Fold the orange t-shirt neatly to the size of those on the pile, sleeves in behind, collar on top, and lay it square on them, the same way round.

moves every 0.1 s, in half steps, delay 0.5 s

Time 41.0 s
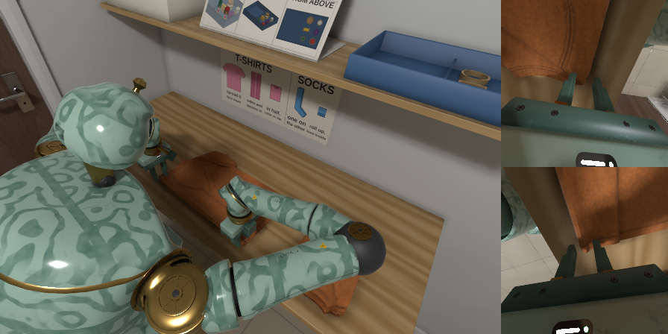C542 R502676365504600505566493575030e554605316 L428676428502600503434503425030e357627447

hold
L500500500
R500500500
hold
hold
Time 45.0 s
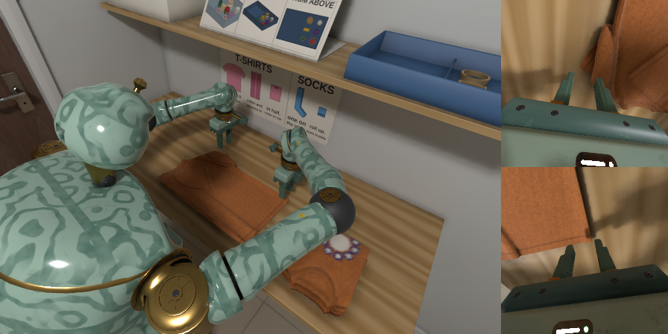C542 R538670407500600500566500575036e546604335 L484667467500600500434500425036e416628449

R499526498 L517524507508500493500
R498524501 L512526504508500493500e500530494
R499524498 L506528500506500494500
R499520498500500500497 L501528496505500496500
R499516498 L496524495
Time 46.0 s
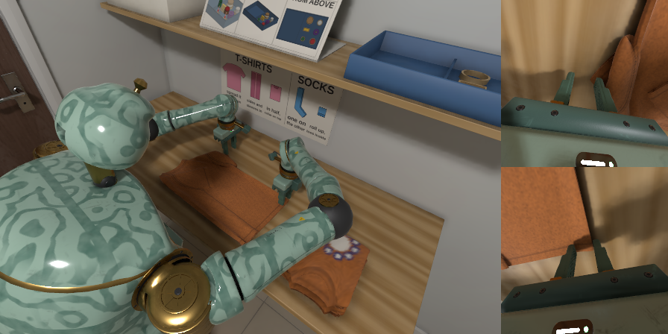C542 R538680407500600500566500575028e547610336 L489678469507599509434512426036e416638446

L503504501
L504504505
L507502508501500497500
L508502512
L511504513
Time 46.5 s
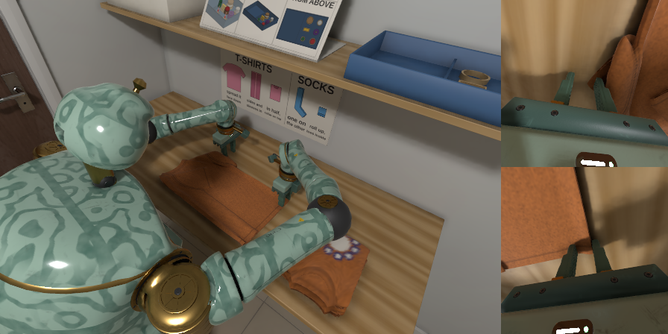C542 R538681408500600500566500575028e546611336 L489681468508599509434512426036e415639446

L513504514502500499500
L514502516
L514502516
L514504516
L514502516503500497500
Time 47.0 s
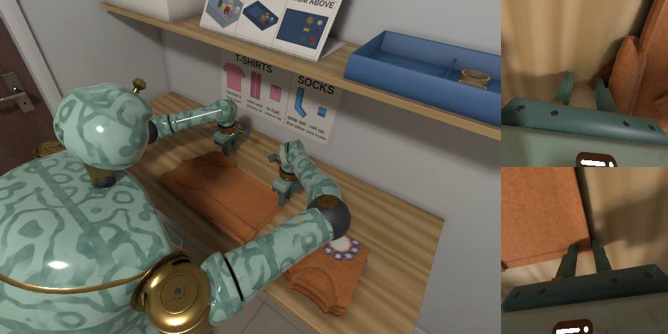C542 R538681408500600500566500575028e546611336 L491681470509599509434513426036e417639446

L514502516
L514502516
L513504514
L510504511504500499500
L510502509
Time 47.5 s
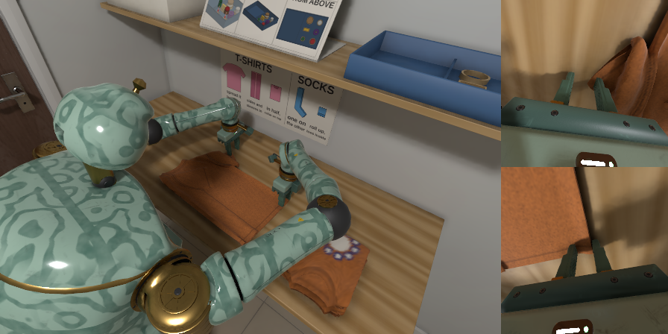C542 R538681408500600500566500575028e546611336 L494681474509599510434513426036e422637444

L507502508
L505504507
hold
hold
hold
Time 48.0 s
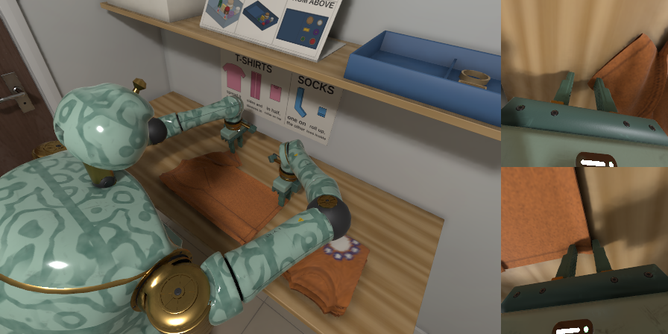C542 R538681408500600500566500575028e546611336 L497680477510599511434515426036e426636443

hold
L499498498498500501500
L496492495
L495488493497500503500
L493486492495500504497
L492490488494500506500
L490496484492500507500
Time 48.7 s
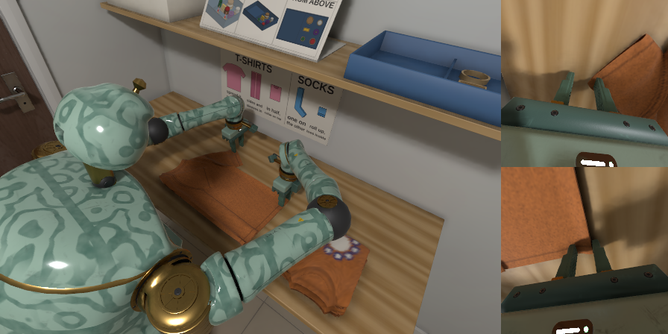C542 R538681408500600500566500575028e546611336 L498680478510599511434515426036e427635442

L492500482492500507500
L490500482492500507500
L490502484494500506500
L493504487495500504500
L495510491495500504500
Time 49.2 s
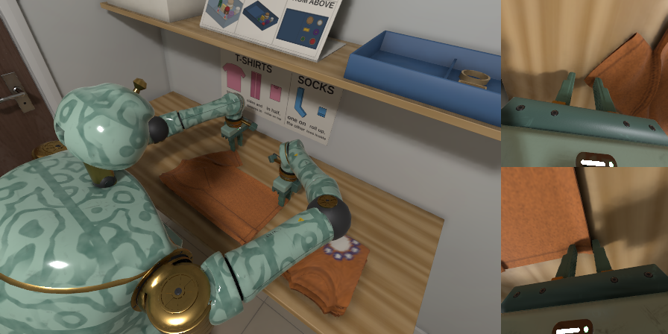C542 R538681408500600500566500575028e546611336 L496678476506600507434510425033e427634442

L495514493
L496516495
L497514497
L500508500498500501500
L500504500
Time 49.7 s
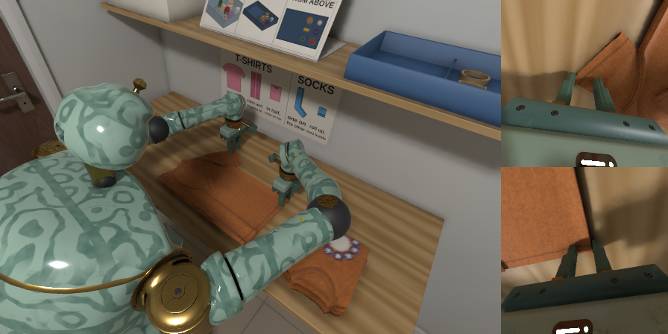C542 R538681408500600500566500575028e546611336 L494679472501600502434502425033e427634442

hold
hold
R497506499500500500497 L499504498500500500495
R497506499500500500494 L497504499500500500490
R499506498 L497504497
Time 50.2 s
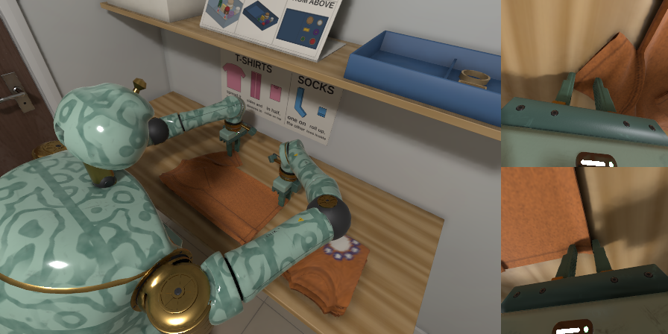C542 R538681408500600500566500575028e546611336 L493681471500600500434500425033e427635442

R499506498499500498497 L497504497500500500497
hold
R497506499502500499496 L497504499501500502496
R497506497 L497504497
R497506497500500500496 L497504497500500500496
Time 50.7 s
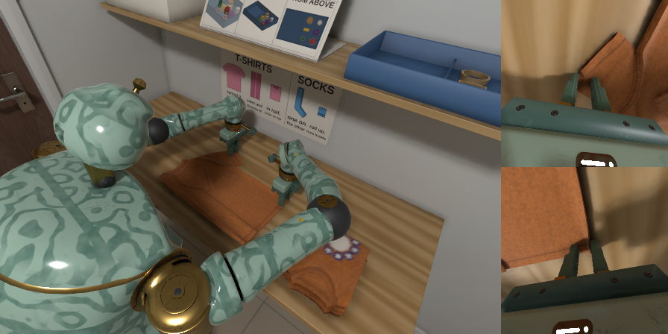C542 R538681407500600500566500575022e546611336 L493681471500600500434500425023e427636442

R497506497 L497504497
R497506497500500500494 L497504497498500501494
R495506493500500500494 L494504496498500501494
R495506493 L494504494
R495506493 L494504496
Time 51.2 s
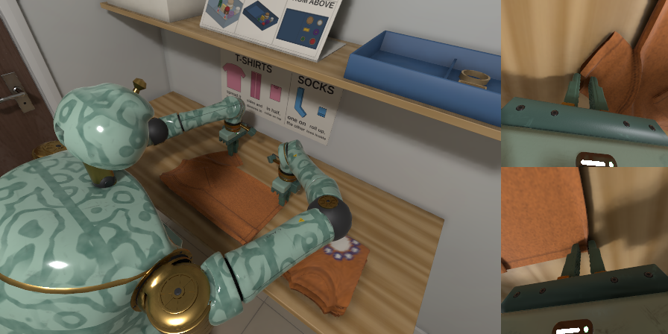C542 R537681407500600500566500575013e547611336 L492681470500600501434501425013e426636443

hold
R497506497500500500495
hold
hold
R499506498
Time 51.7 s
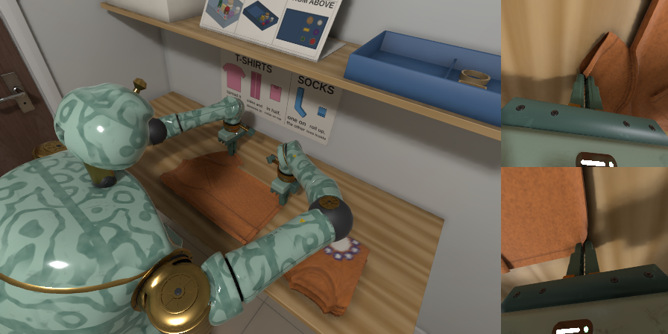C542 R537681406501600500566499575004e547610335 L492681469501600500434500425005e424637443

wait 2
R499504498 L497496499
R497500499502500499500 L497488499502500499500
R497496499 L499480498502500499495
R497492497503500497500 L499474496502500499500
R497490497505500496500 L496470495503500497500
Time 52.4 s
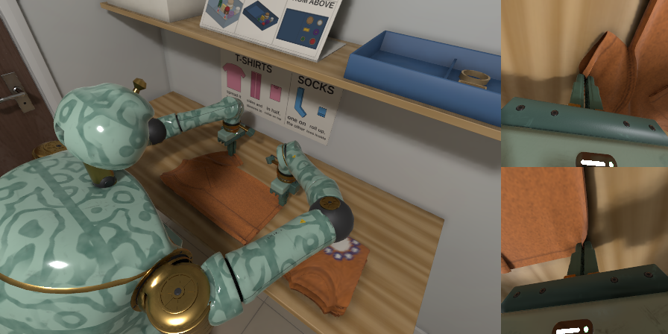C542 R537681406501600501566499575003e547610335 L491681469501600500434500425005e424637443

R497488497505500496500 L494468494
R497486499505500496500 L493468492501500497500
R497486497504500494500 L493466492502500499500
R496488495504500494500 L490466489504500499500
R496488495507500495500 L486464484503500497500
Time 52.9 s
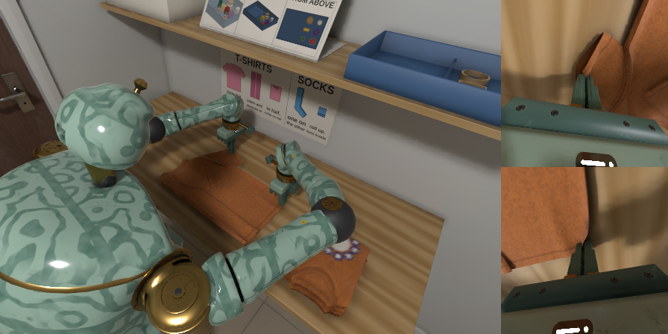C542 R536680406502600503566496575003e548610334 L491676469502600502434502425002e422635445

R494488494507500495500 L483466481503500497500
R493488492506500494500 L479466478503500497500
R493488492506500494500 L479466476503500497500
R490488491506500494500 L476466473503500497500
R490488489508500493500 L472470468503500497500
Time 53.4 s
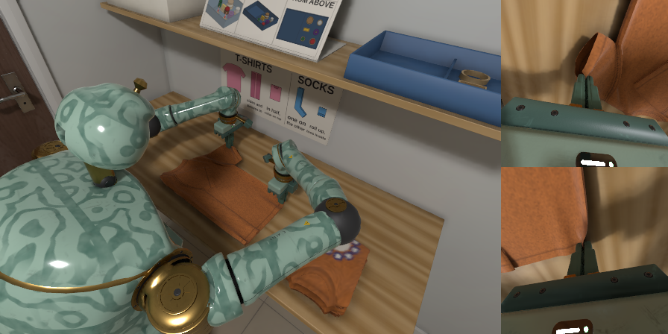C542 R535677405507599508566489574003e549607331 L488667465504600505434507425002e418631447

R490490489508500493500 L469472464503500497500
R490490489509500495500 L468476463503500497500
R489492487506500494500 L467482461
R487494486508500493500 L465486459503500497500
R487496486508500493500 L462490458503500497500
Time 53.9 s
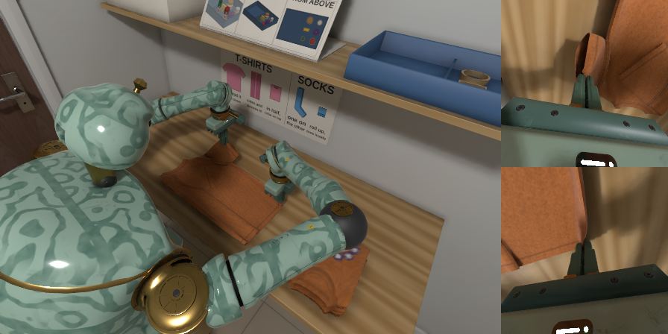C542 R534674403512598514565482574003e551605327 L483659459507599508434511426002e410627451

R487496488508500493500 L461496456503500497500e465500504
R487498488508500493500 L461502456503500497500
R487500488508500493500 L464506458503500497500
R487502486506500494500 L465508459503500497500
R489504487508500493500 L468512463503500497500
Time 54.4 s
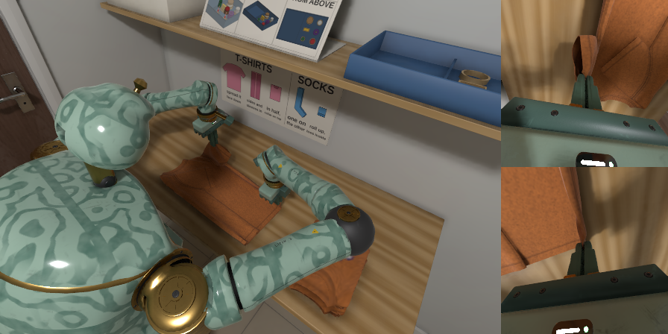C542 R531672399519596521564472572003e552604323 L473655448511599512435516426002e400624453

R489504487508500493500 L469518464503500497500
R490506489506500494500 L471522466503500497500
R490506491504500494500 L474524469503500497500
R491508493503500497500 L476528473
R493508492504500499500 L479528476
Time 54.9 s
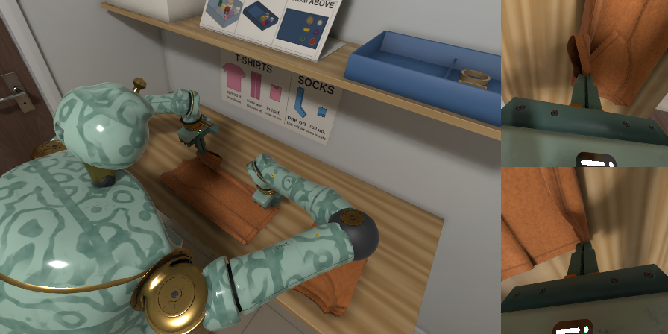C542 R528673396525593528562463569003e553604321 L464657438514598516435521427002e392624454

R495508491 L483530481
R495508493 L486530484e492526496
R496508495 L487528488e494526496
R497508497 L490528489e494522496
R497506497 L493526492502500499500e494518494
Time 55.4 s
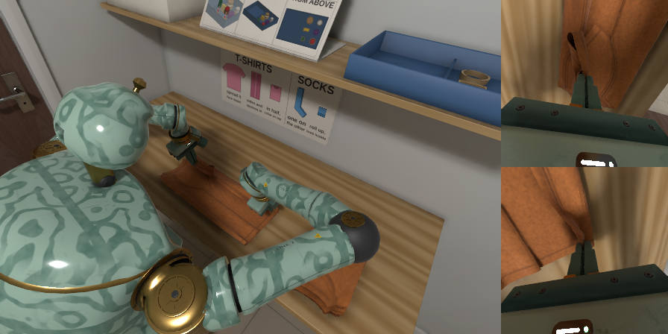C542 R526675394528591532560458568003e553605321 L458664431516597518436524427002e386628453

R497506497 L493524492e494520494
R497506499 L494522494
R497508499 L496522495
R499506498 L499520498
R499504498 L499516498
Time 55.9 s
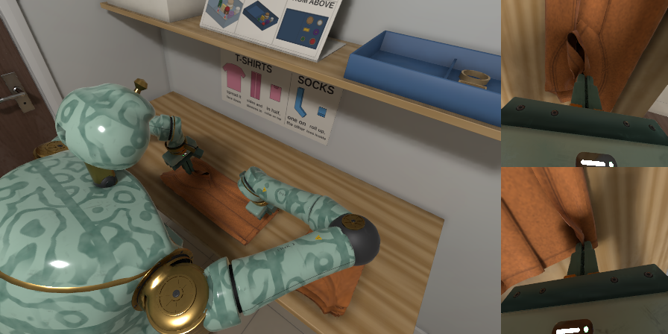C542 R525677393528591531560458568003e553606321 L455671428516597518436524427002e384633452

L497508499
hold
hold
hold
R497498499498500501510 L500500500499500503511
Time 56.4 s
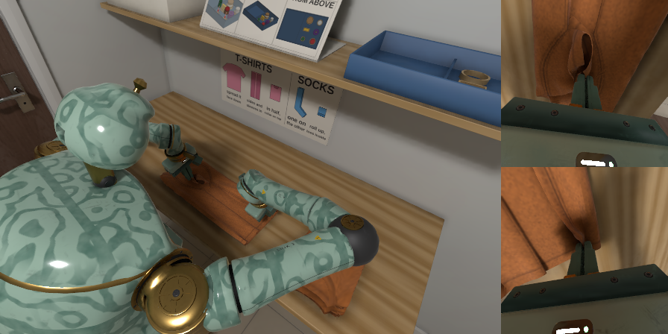C542 R525679392528591532561458568003e553607321 L455677427516597518436524427002e383638451

R497498497496500501517 L499500498497500503520
R496496495493500505500 L496498495495500504500
R493496492492500507500 L495498493493500505500
R493498492491500510500 L495500493494500506500
R494500494491500510500 L494500494494500506500
R495502493489500510500 L493500492492500507500
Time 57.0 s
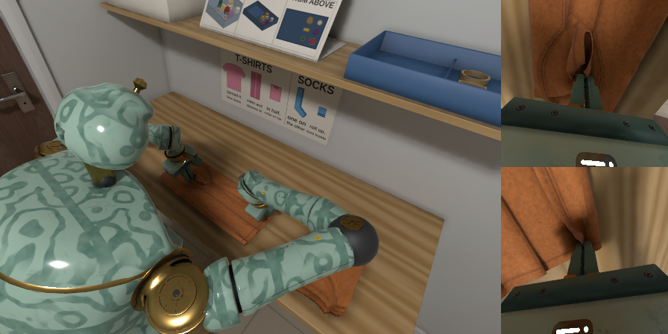C542 R524679392527591531561459568020e553607321 L454677427515597518435523427023e383638451

R492500490487500511500 L490500489492500507503
R490500489487500511500 L489500487492500507500
R489500487486500513500 L487500486492500507500
R486502484484500514500 L485500482490500508500
R485502482483500517500 L482500479492500507500
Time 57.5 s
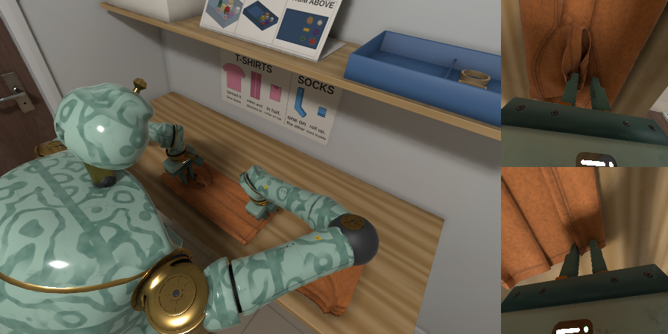C542 R523679391520595522563470571020e553607321 L453677426510599511434515426022e384636451

R482500479483500517500 L479500478492500507500
R482498479484500514500 L479498478494500506500
R483496483489500510500 L482496479495500504500
R487492488493500505506 L486492484499500503503
R492482490 L490482489
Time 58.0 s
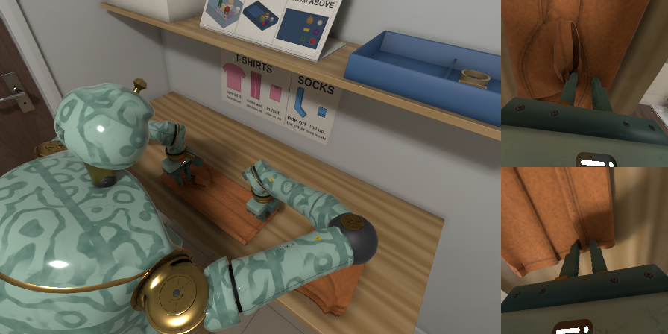C542 R520679388510599510566486574020e553607322 L450678422504600504434505425025e384635452

R495472493500500500503 L493472492500500500500
R499468496 L496466495
R502468499500500500503 L499468498498500501504
R505468502 L503468501
R507468502 L503468503500500500500
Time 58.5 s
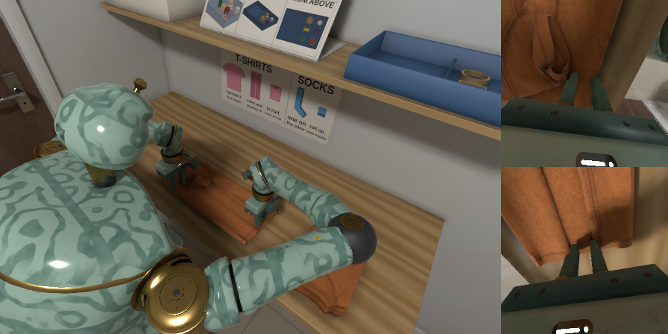C542 R517678383500600500566500575026e553606322 L445677417500600500434500425028e383632452

R510470503 L504470505
R510472503500500500503 L504472505500500500503
R508476504 L506476504
R508478504 L506480504e505492502
L503488503e503500501
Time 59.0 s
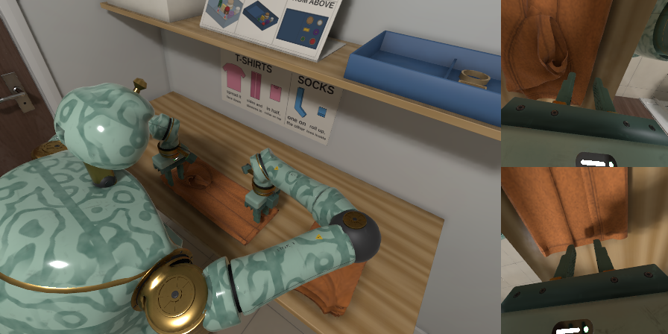C542 R517670383500600500566500575032e553602320 L445668417500600500434500425032e384626454

R502494499
R500498500
hold
L500500500500500500489
L510500511
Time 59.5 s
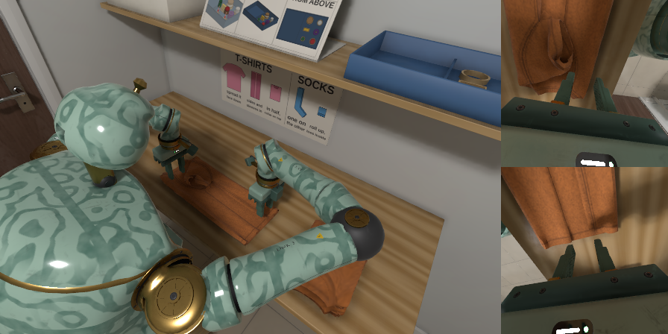C542 R519664384500600500566500575035e552599319 L446662418500600500434500425035e385623454

L520502521500500500479
L526506527
L527508529500500500494
L527508529
L527510529502500499495
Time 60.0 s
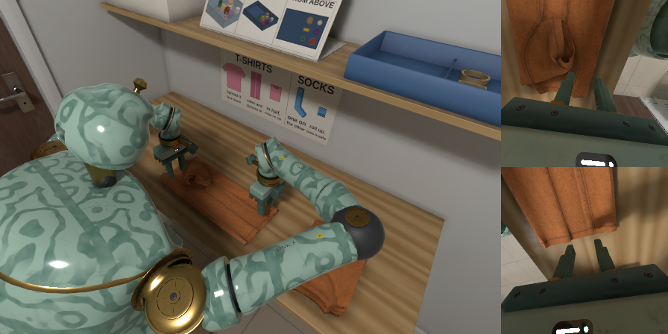C542 R519664384500600500566500575035e552599319 L447662419500600500434500425024e386623454

L529512528
L529512528
L529514528
L530518530
L530522530e519530493
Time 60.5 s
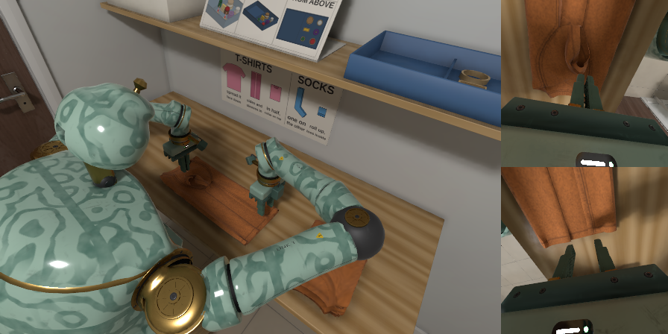C542 R519664384500600500566500575035e552599319 L455664427499600500434499425000e389625454

L529524528
L521526518
L511526507
L500526500
L494524494
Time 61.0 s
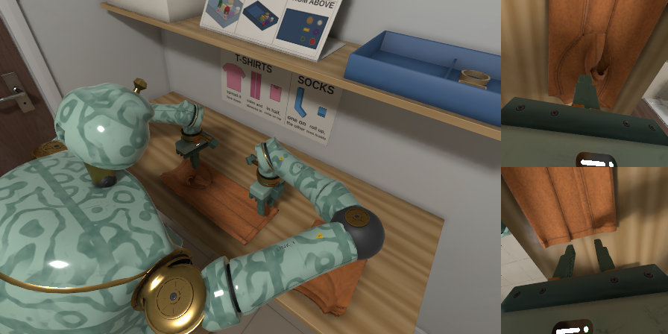C542 R519664384500600500566500575035e552599319 L462668434499600500434499425000e394630453

L490518489
L489514487
L483508483
L479502478
L476500473
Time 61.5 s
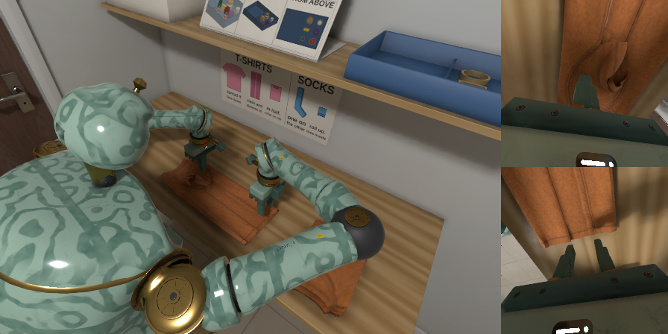C542 R519664384500600500566500575035e552599319 L465675437500600500434500425000e396636452

L473500471
L470500470
L470498470
L470498468
L469498466
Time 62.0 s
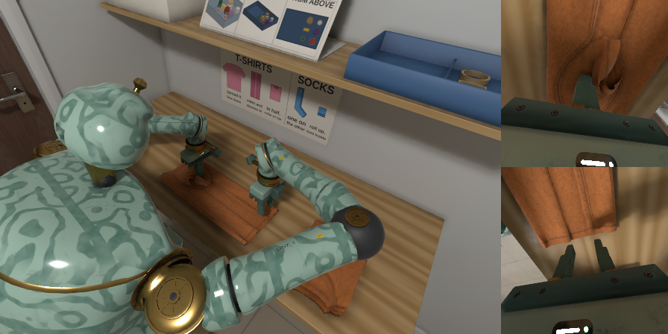C542 R519664384500600500566500575035e552599319 L461678432500600500434500425000e392637452

L467500467e483504500
L470500470
L474500473
L478498478
L481496481
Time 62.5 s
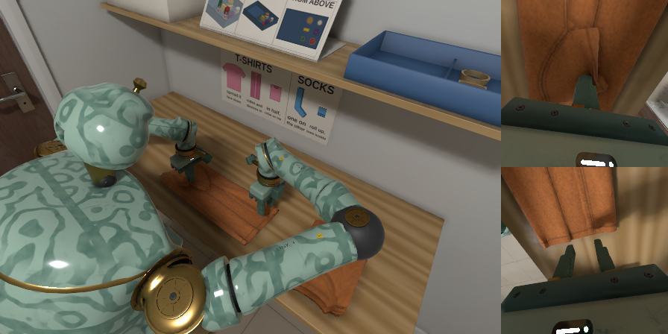C542 R519664384500600500566500575035e552599319 L453678424500600500434500425000e387635452

L485492486
L488482491500496500500
L492474494500494500500
L495472498500494500500
L497472499500494500510
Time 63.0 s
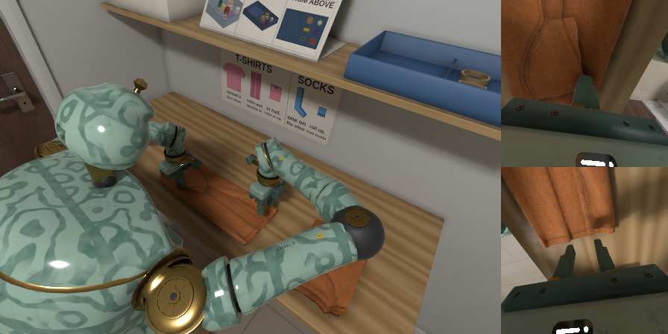C542 R519664384500600500566500575035e552599319 L447678418500600500434500425000e384635452

L500470500500492500507
L503470501498490501505
L506470504498490501500
L506470506500488500510
L506468506500488500500
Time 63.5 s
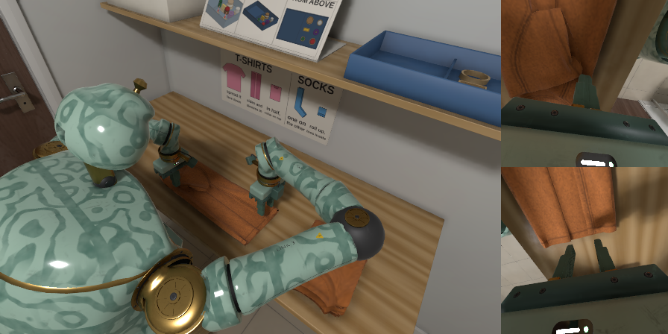C542 R519664384500600500566500575035e552599319 L445673416500600500437500423000e383630453

L504470505500488500500
L503480503
hold
hold
hold
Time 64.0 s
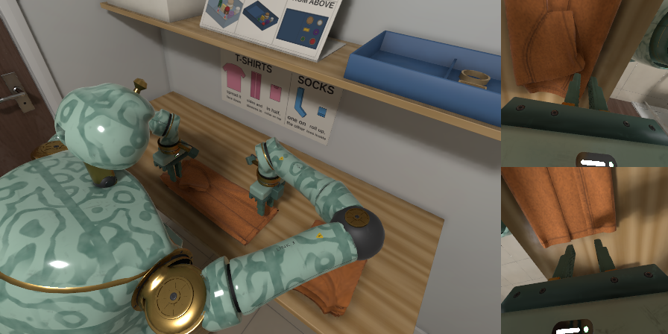C542 R519664384500600500566500575035e552599319 L446664418500600500445500416015e385623454

R499498498500504500500 L504500505500488500507
R500498500500508500500 L508500510500478500515
R500498500500510500500 L510500511500472500500e504500499
R500498500500510500500 L512500511502470499509e504502501
R500498500500510500500 L513500512502468499500
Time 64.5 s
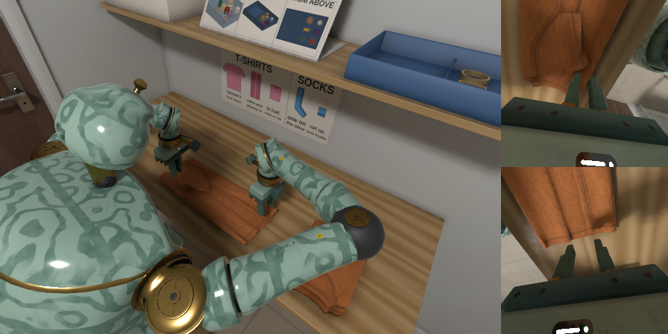C542 R519664384500600500566500575035e552599319 L446662418500600500448500414015e385621454

R500500500500512500500 L513500512500468500509
R500500500500514500500 L513500514500468500500
R499498498500514500500 L513500512500468500508
R500498500500514500500 L513500514499466498500
R500498500500516500500 L513502514501466497508
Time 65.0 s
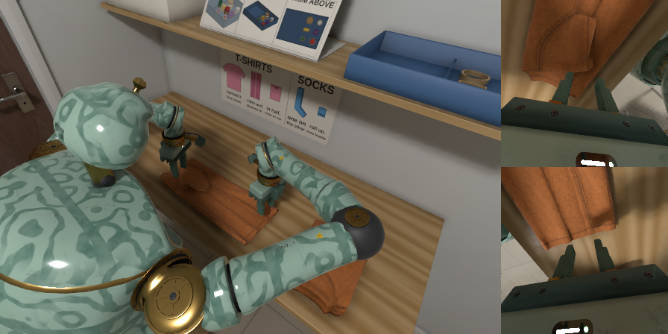C542 R520663384500600500573500569035e552599320 L450662422500600500473500404049e386620454

R500498500500518500500 L514504516502466499500
R502498499500518500500 L513504514500466500508
R502498499502518499500 L514502516500466500500
R501498502502518499500 L513502514500468500506
R500498500500518500500 L515504514500468500500
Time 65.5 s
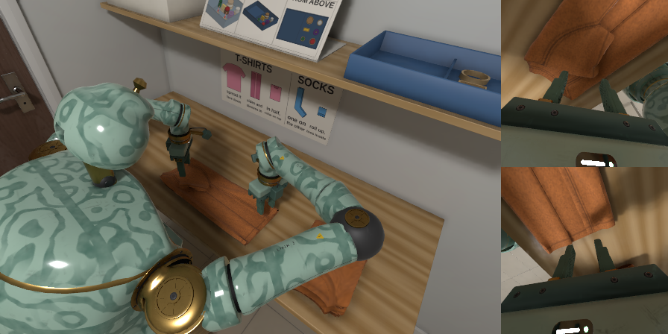C542 R520663385500600500580500559035e552600320 L453663425500600500500500400064e387619454

R500498500500520500500 L515506514500470500506
R500498500500522500500 L514504516502470499500
R501498502500522500500e499496503 L513504514502472499505
R501498502500522500500 L513506514499474498500
R501498502500522500500 L513510514499474498504
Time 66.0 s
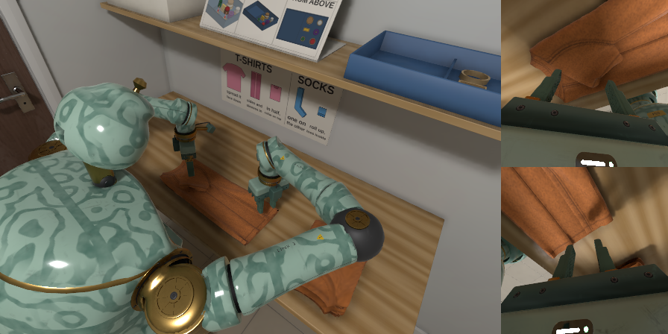C542 R520663385500600500589500545035e553600320 L457664429499600500530500404078e389617454

R500498500500522500500 L511512513500474500500
R500498500500524500500 L510512511502476499503e508510499
R500498500501524497500 L510512511502480499500
R500498500501524497500 L510514511500480500500
R500498500500524500500 L510514509500482500500
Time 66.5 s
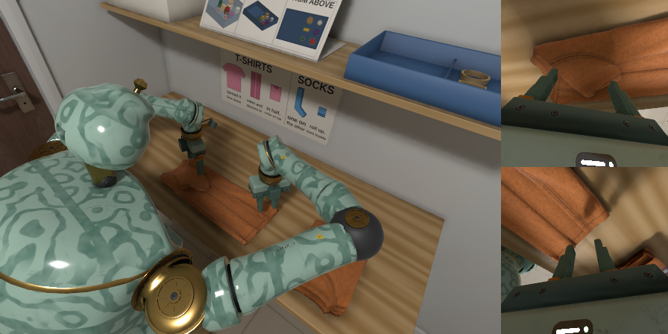C542 R520663385500600500597500524035e552600320 L461667434500600500555500416093e391617454

R503498501500526500500 L508512510500484500504
R501498502500526500500 L508512510502484499500
R500498500500524500500 L507512508500486500500
R500498500500524500500 L506512504500492500500
R501498502500526500500 L503512501
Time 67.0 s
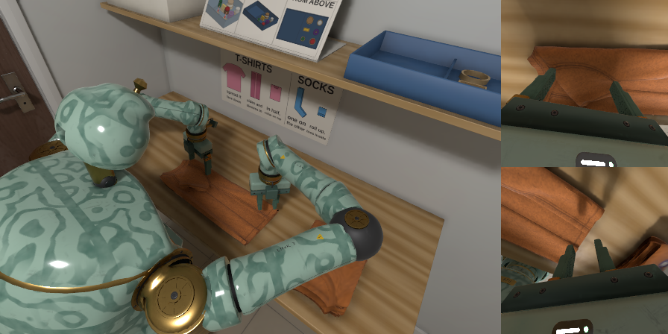C542 R521663386500600500600500505035e553601320 L464670436500600500568500427096e394619454

R501498502500526500500 L500514500
R500496500502524499497 L497518499
R500496500502524499497 L500520500
R500498500500526500500 L500520500
R501498502500524500500 L500518500
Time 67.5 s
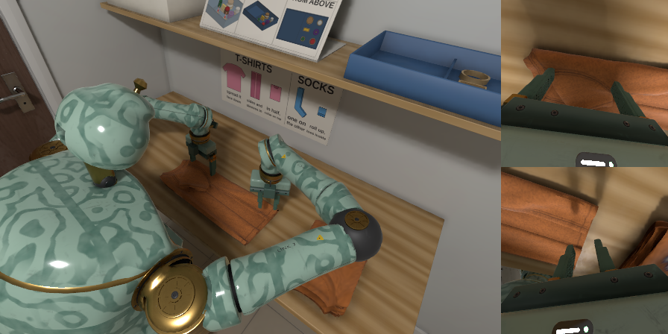C542 R521662386500600500598500482035e553602320 L466673438499600500575500434100e395620454

R501498502500524500500 L500514500
R500498500500524500500 L501506502
R502498499500524500500 L503502503
R502498499500524500500 L506500506
R501498502500524500500 L508500510
